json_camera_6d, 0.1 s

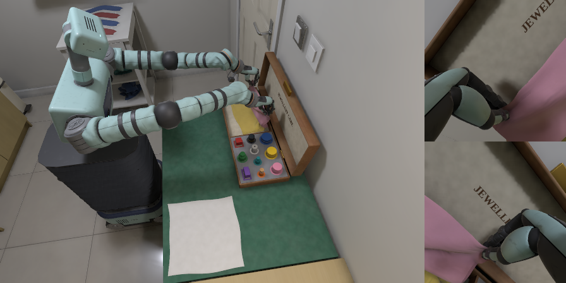R 240 -128 1043, 33 54 78, 94 -30 -19, 0, tips 12 31 105, 18 41 105, 4 41 106. L 205 -281 1165, 32 54 78, -94 29 19, 0, tips 12 -27 104, 17 -37 104, 4 -39 105. Base. Camera 883, -7 -60 -80
{"right": {"position": [0.240, -0.128, 1.043], "rotation": [-0.129, -0.788, 0.602, 0.937, -0.296, -0.187], "gripper": 0.000, "thumb": [0.012, 0.031, 0.105], "index": [0.018, 0.041, 0.105], "middle": [0.004, 0.041, 0.106]}, "left": {"position": [0.205, -0.281, 1.165], "rotation": [0.125, 0.792, -0.598, -0.938, 0.291, 0.189], "gripper": 0.000, "thumb": [0.012, -0.027, 0.104], "index": [0.017, -0.037, 0.104], "middle": [0.004, -0.039, 0.105]}, "base": [0.000, 0.000, 0.000]}

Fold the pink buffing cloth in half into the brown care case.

{"right": {"position": [0.232, -0.122, 1.049], "rotation": [-0.128, -0.788, 0.603, 0.936, -0.296, -0.189], "gripper": 0.000, "thumb": [0.014, 0.047, 0.100], "index": [0.017, 0.032, 0.101], "middle": [0.004, 0.036, 0.104]}, "left": {"position": [0.196, -0.274, 1.172], "rotation": [0.124, 0.791, -0.599, -0.938, 0.291, 0.189], "gripper": 0.000, "thumb": [0.014, -0.041, 0.100], "index": [0.016, -0.030, 0.100], "middle": [0.004, -0.035, 0.103]}, "base": [0.000, 0.000, 0.000]}
